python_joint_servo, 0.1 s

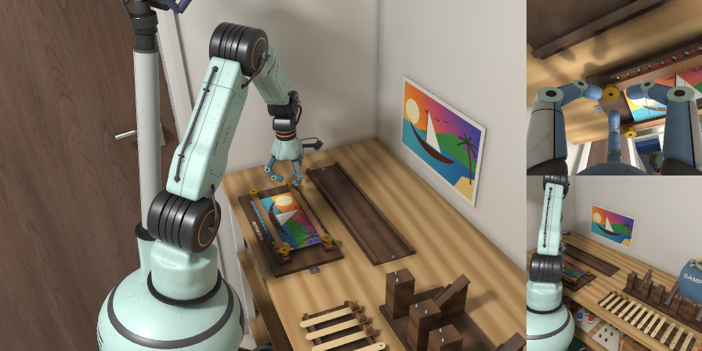R joints -47 27 107 -12 40 -163, 302 352 837, 0 -1 -100, -77 -64 0, 39, tips 0 -27 133, 24 13 133, -24 13 133. Torso joints 201. Base. Camera -62 -901 1691, 19 82 -54, 95 -28 -10
arm.servo_j([-0.827, 0.475, 1.860, -0.216, 0.700, -2.852])
arm.gripper.move(0.039)
arm.move_thumb(0.000, -0.027, 0.133)
arm.move_index(0.024, 0.013, 0.133)
arm.move_middle(-0.024, 0.013, 0.133)
torso.move(0.201)
base.move(0.000, 0.000, 0.000)

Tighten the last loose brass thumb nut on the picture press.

arm.servo_j([-0.832, 0.488, 1.851, -0.219, 0.698, -2.902])
arm.move_thumb(0.000, -0.028, 0.132)
arm.move_index(0.024, 0.013, 0.132)
